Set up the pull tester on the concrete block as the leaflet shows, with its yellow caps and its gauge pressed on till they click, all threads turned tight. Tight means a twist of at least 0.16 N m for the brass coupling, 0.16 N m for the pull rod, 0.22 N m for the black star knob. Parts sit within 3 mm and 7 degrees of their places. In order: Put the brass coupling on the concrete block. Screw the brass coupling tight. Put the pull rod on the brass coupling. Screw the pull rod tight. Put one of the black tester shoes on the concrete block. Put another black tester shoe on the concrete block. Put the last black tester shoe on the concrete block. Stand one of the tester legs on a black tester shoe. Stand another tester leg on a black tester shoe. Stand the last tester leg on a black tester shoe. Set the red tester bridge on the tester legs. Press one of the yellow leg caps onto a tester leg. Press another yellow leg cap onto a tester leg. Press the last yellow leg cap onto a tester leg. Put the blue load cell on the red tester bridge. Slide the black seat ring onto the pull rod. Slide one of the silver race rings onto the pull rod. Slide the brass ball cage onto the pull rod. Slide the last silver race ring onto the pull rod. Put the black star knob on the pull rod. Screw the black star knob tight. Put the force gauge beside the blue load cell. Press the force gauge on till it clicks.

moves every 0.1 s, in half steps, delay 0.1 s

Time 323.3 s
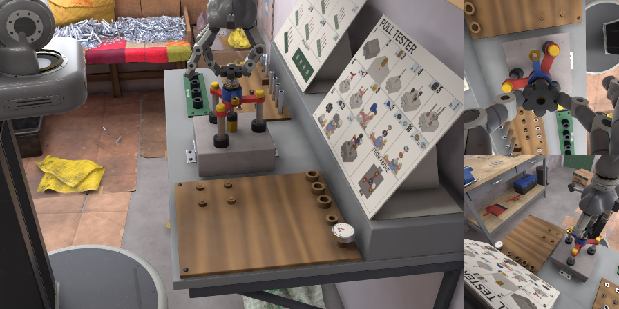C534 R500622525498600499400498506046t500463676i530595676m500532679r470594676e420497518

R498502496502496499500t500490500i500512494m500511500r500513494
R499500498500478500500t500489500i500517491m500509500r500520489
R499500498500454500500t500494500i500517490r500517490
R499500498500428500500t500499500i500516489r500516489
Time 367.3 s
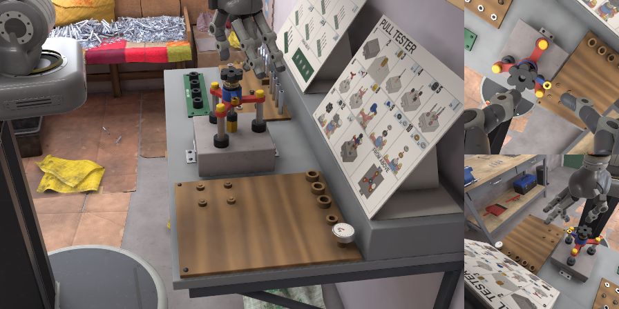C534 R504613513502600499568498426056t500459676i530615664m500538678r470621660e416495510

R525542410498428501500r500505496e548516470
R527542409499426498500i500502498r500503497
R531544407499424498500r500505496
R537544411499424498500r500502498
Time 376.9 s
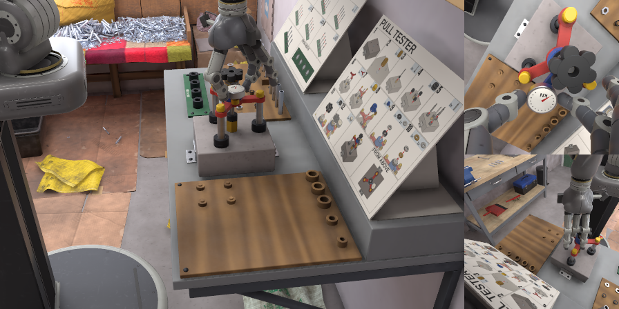C534 R503629510503600502580496560046t500465676i530595676m500534678r470595676e423497503

R498500496500562500500i500519489m500503500r500517491
R499500498500568500500i500520488r500517490
R499502498500568500500i500518488r500516489
R496502497500568500500i500512491r500514490
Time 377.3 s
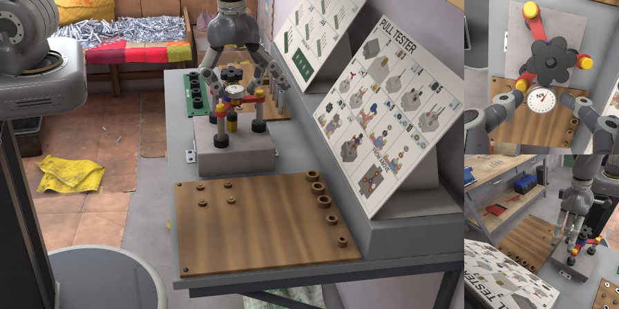C534 R503629510504600501598496520052t500461676i530614666m500537678r470611667e423497504

R498502496500566500500i500508493r500510492
R499500498500556500500r500505496
R499500498500540500500t500504500i500502498m500495500r500502498e504500503
R499500498500520500500t500505500
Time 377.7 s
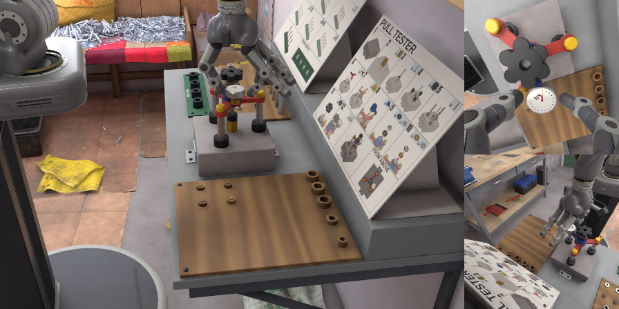C534 R503629510503600499596496473052t500461676i530623658m500537678r470622660e423497507

R498502496m500495500
R499502498502498499500t500505500m500495500
R499502498500496500500t500505500m500495500
R498502496500496500500t500501500m500499500
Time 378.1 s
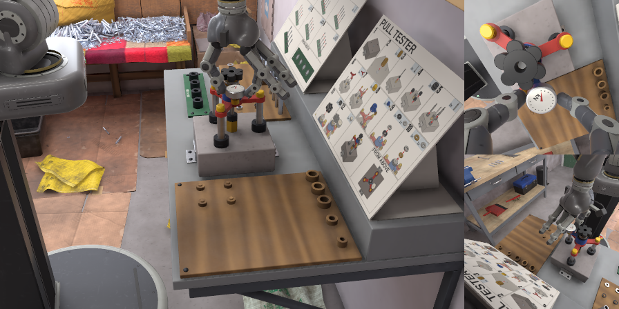C534 R503629510504600499595496469042t500466676i530624657m500532678r470622659e423497506

R498502496500494500500t500503499i500498502m500493498r500501499
R496502497500482500500t500507498i500493506m500488496r500498502
R499502498500468500500t500510497i500493506m500484495r500494505
R498500496502450499500i500492506r500492507
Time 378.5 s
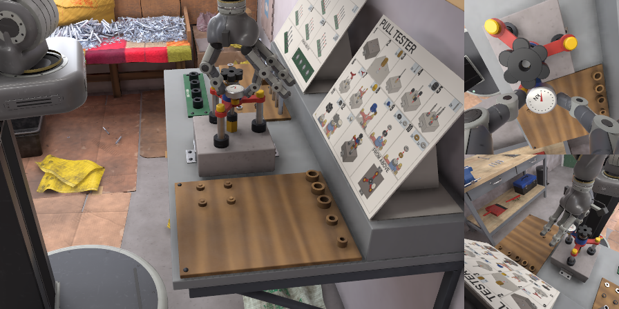C534 R503629511504600499599496483040t500467676i530620661m500530678r470619662e423497506

R498500496502438499500i500492506r500491507
R498500496500434500500i500492506r500493505
R498502496500432500500i500492505r500495504
R498502496500432500500i500492505
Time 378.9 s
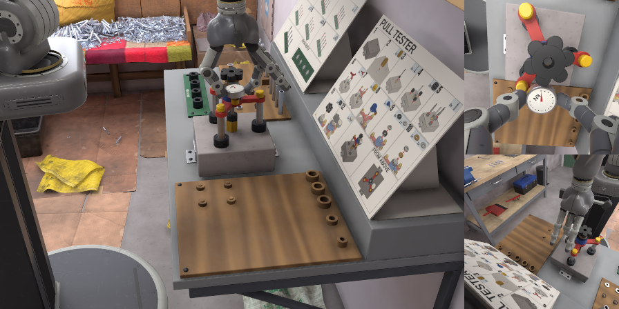C534 R503629510504600501596496527039t500467675i530612667m500530678r470611668e423497504

R498500496500436500500i500492505
R498500496500446500500i500492505
R498502496500460500500i500492505
R498502496500480500500
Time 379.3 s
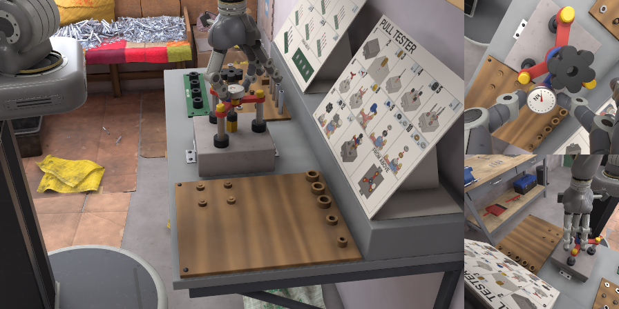C534 R503629510503600502574496567039t500467675i530602673m500530678r470606671e423497502

R498500496500494500500
hold
hold
Rt500512497i500501499m500481495
R498502496t500520494i500503498m500470489r500504497
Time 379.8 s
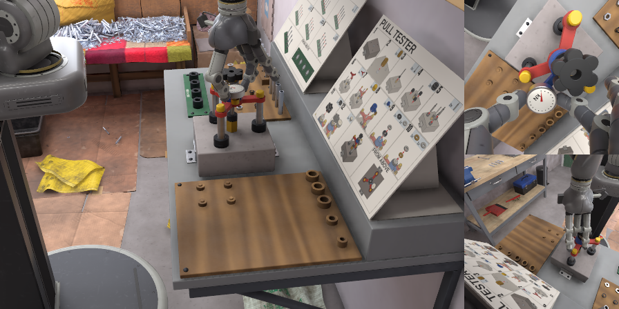C534 R503629510503600502570496571039t500467675i530598676m500530678r470606671e424497501

R498508496t500525492i500502499m500463485r500503498
R498514496t500525491i500499500r500502498
R499518498m500463485
R499522498r500502499
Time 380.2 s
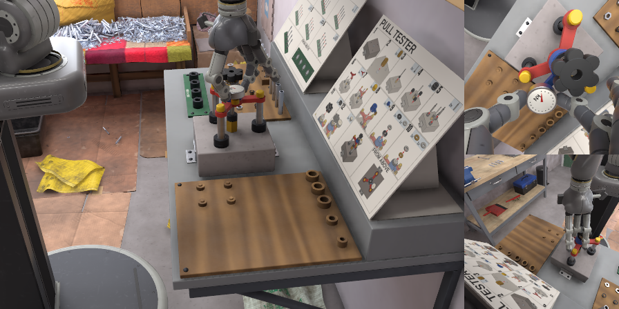C534 R503629510503600502570496571038t500469675i530600674m500530677r470606671e424498501

R499522498501498502500i500497501
hold
hold
R498512496t500521493i500498501m500466487r500502499
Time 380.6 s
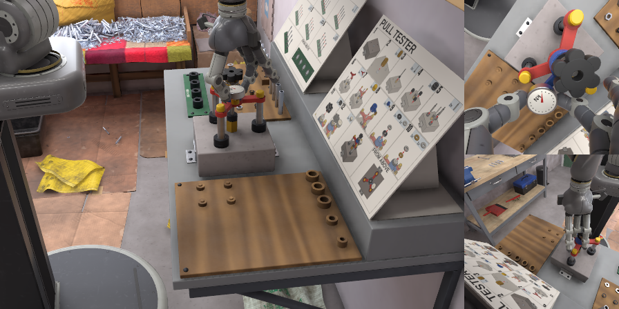C534 R503630510503600502569496572037t500469675i530596676m500530677r470606672e425498501

R498506496t500517496m500472491
R498500496t500514497m500477493
R498494496t500512497m500480494
R498494496t500511497m500483495
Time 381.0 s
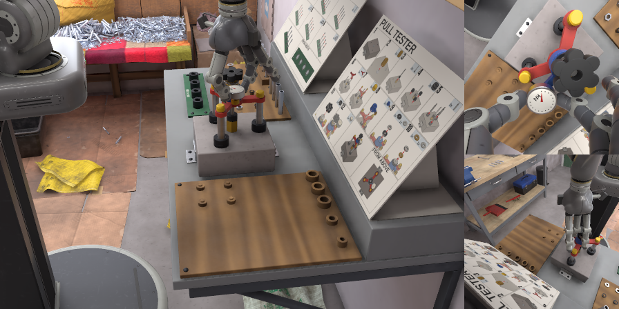C534 R503629510502600503569497572038t500468675i530594676m500530678r470607671e424498501

Rt500510498m500485496
Rt500509498m500486496
Rt500508498m500487496
hold
Rm500488497
R498500496t500504499m500494498
R498504496t500500501m500499500
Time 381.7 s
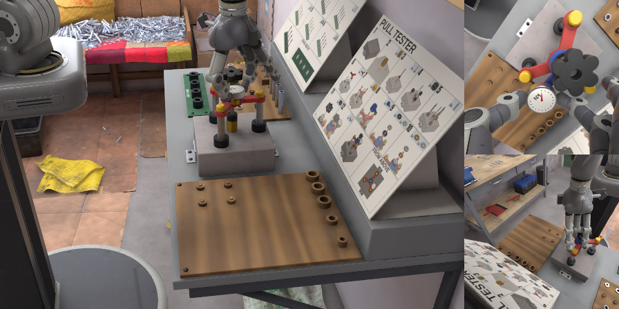C534 R503629510502600503569497572040t500467676i530594677m500530678r470608671e424498501

Rt500498500m500501500
R499504498t500497500m500502500
R497494499t500496500m500503500
R496476497t500493500i500509496m500506500r500505497
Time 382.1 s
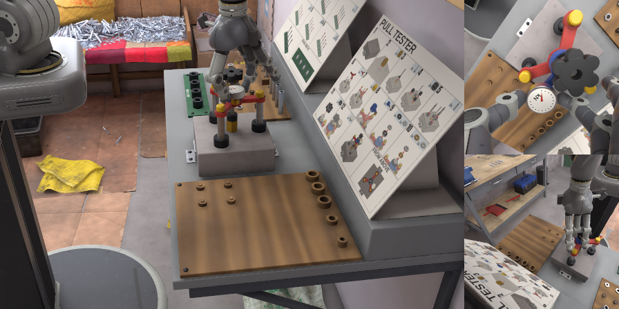C534 R503629510502600503569497572044t500465676i530594677m500533678r470608671e424498501

R498456496t500495500i500519490r500509494
R498442496i500523486
R494438487i500519487r500506496
R490438471i500512490r500508493
